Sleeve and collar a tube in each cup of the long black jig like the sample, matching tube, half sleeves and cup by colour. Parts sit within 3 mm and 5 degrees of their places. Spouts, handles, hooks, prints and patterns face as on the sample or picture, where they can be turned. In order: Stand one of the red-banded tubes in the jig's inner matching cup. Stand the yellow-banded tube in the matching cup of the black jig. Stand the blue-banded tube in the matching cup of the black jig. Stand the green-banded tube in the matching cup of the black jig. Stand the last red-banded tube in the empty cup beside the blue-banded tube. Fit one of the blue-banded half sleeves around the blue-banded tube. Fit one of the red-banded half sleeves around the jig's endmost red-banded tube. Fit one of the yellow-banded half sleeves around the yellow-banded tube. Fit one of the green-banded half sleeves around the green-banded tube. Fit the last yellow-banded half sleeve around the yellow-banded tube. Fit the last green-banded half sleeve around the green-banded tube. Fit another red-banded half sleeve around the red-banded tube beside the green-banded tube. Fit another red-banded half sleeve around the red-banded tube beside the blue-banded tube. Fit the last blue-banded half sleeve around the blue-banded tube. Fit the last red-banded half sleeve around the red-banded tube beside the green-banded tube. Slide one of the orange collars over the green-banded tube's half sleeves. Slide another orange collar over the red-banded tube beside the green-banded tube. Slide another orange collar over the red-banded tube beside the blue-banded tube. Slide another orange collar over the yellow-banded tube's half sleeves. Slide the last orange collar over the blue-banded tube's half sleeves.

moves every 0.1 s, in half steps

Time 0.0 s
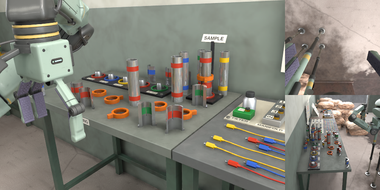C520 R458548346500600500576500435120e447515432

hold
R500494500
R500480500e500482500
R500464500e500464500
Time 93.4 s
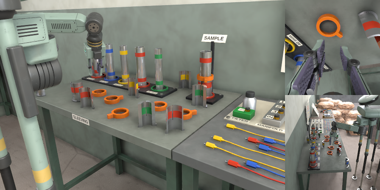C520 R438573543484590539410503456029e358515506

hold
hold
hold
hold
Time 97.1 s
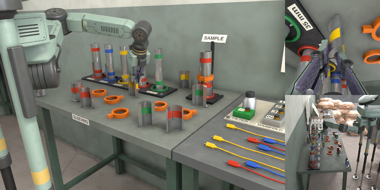C520 R485583538484590539410503457012e407515527

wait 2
R499484502500502500500
R498468503500508500500
R493454513501520498500
R488448521503536500500
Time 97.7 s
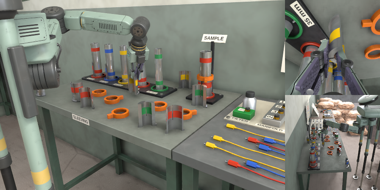C520 R484578539487591540407503463012e403513526

R481454533504554498500e424518492
R478464541504566498500e406550497
R473478545506572499500
R474484546508574499500
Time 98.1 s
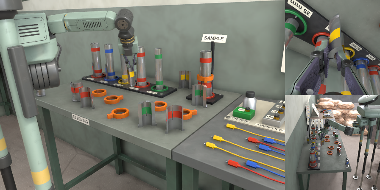C520 R480571547508589544400505508012e385520524

R476486544508576499500
R473490547509578501500
R474492550510580503500
R475494548509578504500
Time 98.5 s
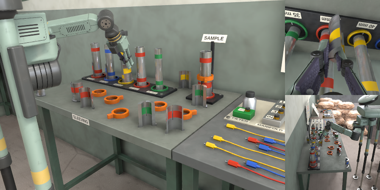C520 R475569557532587538419503559012e367530519

R477494552511580505500
R481498553510578507500
R492502549509568509500
R503504544507550510500
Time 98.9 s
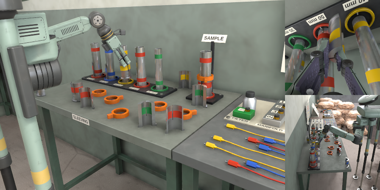C520 R471569568545587522462497592012e364540518

R514508542505518514500
R522510541503486517500
R524512532504466515500
R518512526506460512500
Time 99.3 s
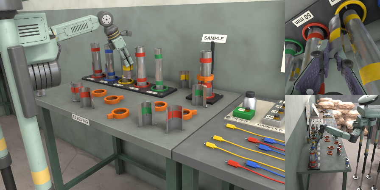C520 R475572576535591523461491592012e374535523

R513516517504468508500
R507514507502480504500
R503510502502490501500
hold
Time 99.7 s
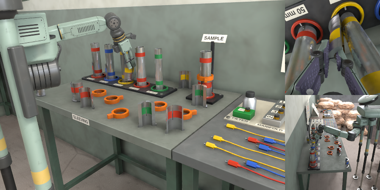C520 R477576579526592531447488584012e378532525

hold
hold
R497496500505496506500
R496496502509494511500
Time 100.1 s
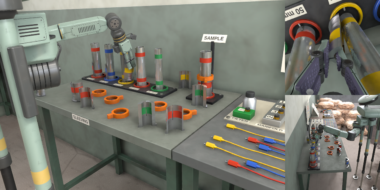C520 R477576579523591533445484582012e379531525

R496498502509496511500
R495502504505498506500
R492502504503500502500
R493504503502500501500
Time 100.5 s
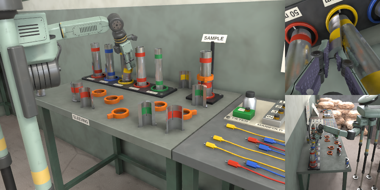C520 R476577580519591536445479581012e380529525

R497508500502500501500
R500512500
R501512498
R502510497
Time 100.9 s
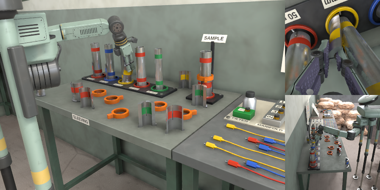C520 R476580580518591537445478581012e380530525

hold
R501500496
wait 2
R500496500500500500500
hold
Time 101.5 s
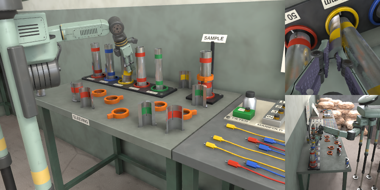C520 R476580580518591538445478581012e380530525

hold
hold
R501500498500500500510
R501500498500500500504
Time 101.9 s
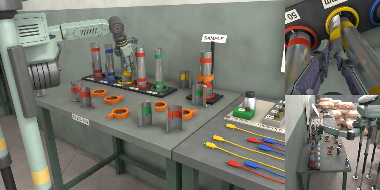C520 R476580580518591537445478581016e380530525

R500498497
R496492495
R495486494498500499500
R494480491
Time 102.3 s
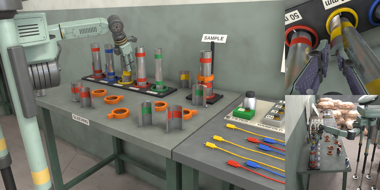C520 R475578579518591537445478581016e380530525

R494478491
R494476488
R492472477497494498500
R488470455491480496500
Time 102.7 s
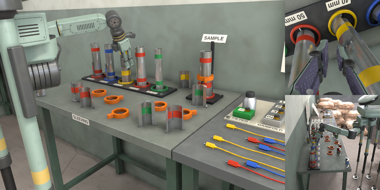C520 R474572575518591536442480579016e378527523

R493474431485466494500
R518480414481454492500
R548488406480446490507
R572492407479442488500
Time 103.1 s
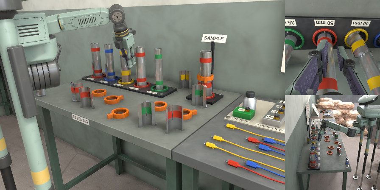C520 R479568557513595529418494557020e381522523

R587496410479440488500
R595498413480440490500
R600498419480438490500
R598500425481438492500
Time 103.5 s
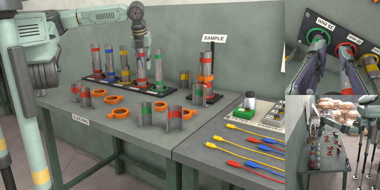C520 R499568539509597521401506515023e400516527

R602500423483438493500
R603500426485440494500
R601500428485438494500
R604502427484438496500e617502485
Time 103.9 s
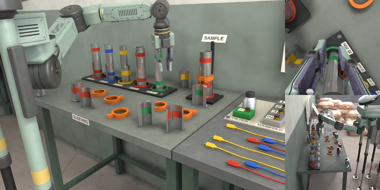C520 R520568523505599512405509470023e425513526

R603502429485440497500
R606506428487438498500
R603506429488438499500
R597510434490442500500
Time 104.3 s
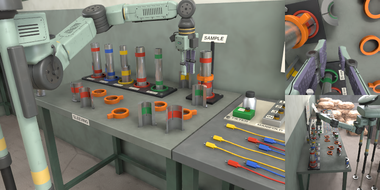C520 R542569508501600504427504432023e449514520

R583514444492452501500
R558518461494466501500
R532518479496480499500
R514510495
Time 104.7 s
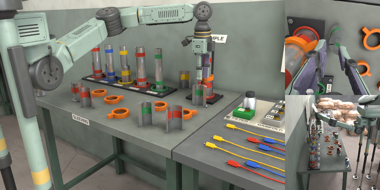C520 R553572501499600500444500417023e463517513

R503504500500498497500
hold
hold
hold
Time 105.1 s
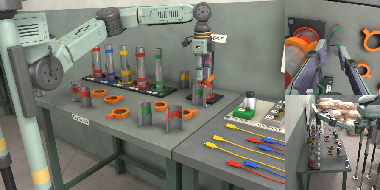C520 R553573501501600500444500417023e463517513

R500516500
R500530500
R499540502
R500538500
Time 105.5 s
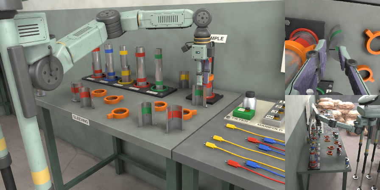C520 R553579501500600500444500417023e463519514

R500530500
R500520500
R500510500
hold
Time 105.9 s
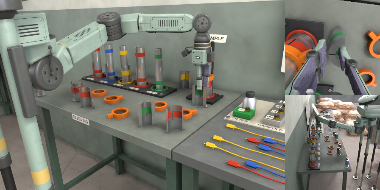C520 R553583501501600500444500417023e463521514

hold
R500500500500500500477
hold
hold
hold
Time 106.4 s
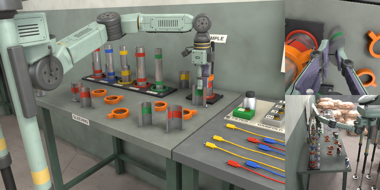C520 R553583501501600500444500417013e463521514

hold
hold
hold
hold
R498486499500502503500
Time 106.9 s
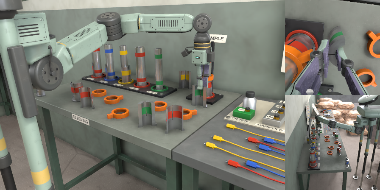C520 R553583501501600500444500417013e463521514

R494470498500506503500
R482454494502516501500
R466442495502528501500
R459450505500540503500
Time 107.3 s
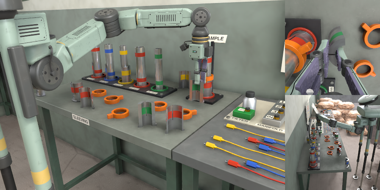C520 R549575500499600501435500424013e461517515

R461464524501550506500
R460476548501562508500
R459478567501572508500
R458484578501578508500
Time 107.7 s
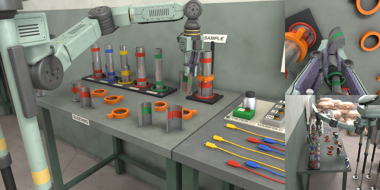C520 R541570509495600504409497459013e454516518

R458488578502580511500
R459494581501580513500
R460496580499578512500
R460500582498578513500
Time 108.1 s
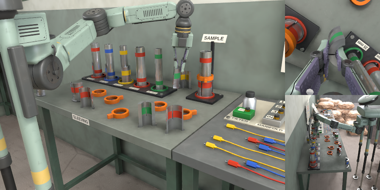C520 R532569526491599508402490515013e448517521

R461504578498576513500
R464510567498566513500
R468516551499550512500
R479522532500530507500
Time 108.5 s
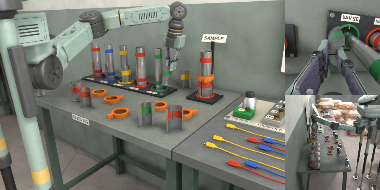C520 R525572540486598511420482557013e444520524

R487524518499516504500
R496512505
hold
hold
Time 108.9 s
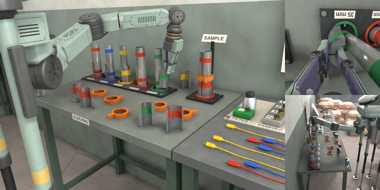C520 R523575543486598512425481563013e443521525

R498496499502500501500
R497496500
R492496504500500500500
R487496508498502499500
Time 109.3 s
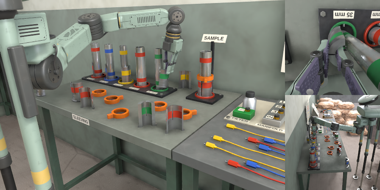C520 R522575543486598512425481563013e442521525

R486498509500502500500
R493498507502500504500
R495500504504500505500
R496504502
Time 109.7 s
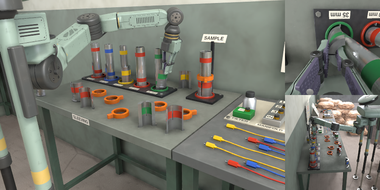C520 R521576545484598513426479564013e441521526

R496508502e498510503
R499510502
R501512498
R502508497
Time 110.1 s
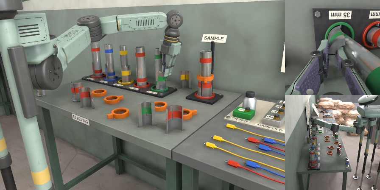C520 R520579545484598513426479564013e440524526

hold
R501498498
hold
hold
R500502500500500500510
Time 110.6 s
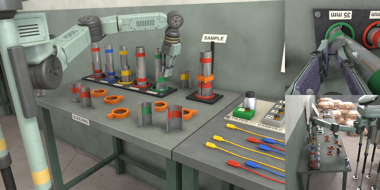C520 R521580545484598514426479564013e441524526

R500502500500500500504
R500498500
R500490500
R500480500
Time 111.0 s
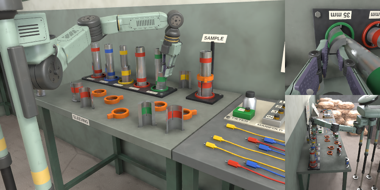C520 R521578545484598513426479564017e441523526

R501476498
R501474498
R504472498500498497500
R506470499501490496500
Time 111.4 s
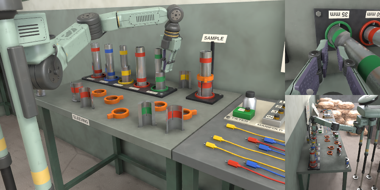C520 R521573545485598513425480563017e441521525

R508474503502482494500
R513480507503472490500
R517484507502462484500
R519488511501452481500
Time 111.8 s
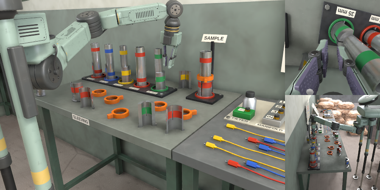C520 R524569546491599512411486543017e441519525

R522492514501444478500
R524496518499436474500
R526498519495428472500
R528498523493422473500
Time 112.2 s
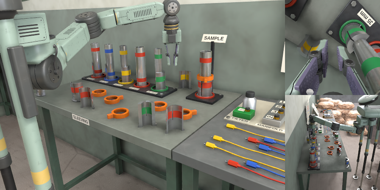C520 R529568550504600508400504497017e440520525

R532498523489414470500
R534500525485410469512
R531502525481410469500
R531504525475410470500
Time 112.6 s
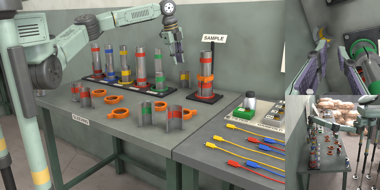C520 R536568555521598504426519436024e438522527

R531506525472410470500
R532508523470416473500
R529512521468422477500
R524518518472436480500
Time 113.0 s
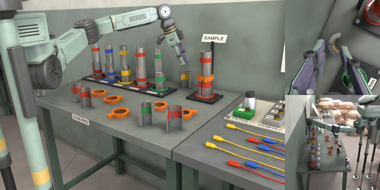C520 R543570560538593500479509403029e436526528

R515522513481458486500e491528509
R507518507489478492500
R502510504495490496500
hold
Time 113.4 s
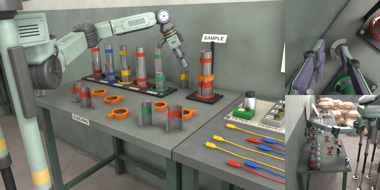C520 R544573561542591500494502400029e434531530

hold
hold
R501516498
R501530498
R500542500
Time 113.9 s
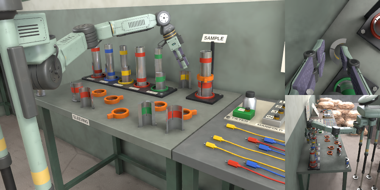C520 R544576561542591500494503400029e434532530

R500538500
R500532500
R500520500
R500510500
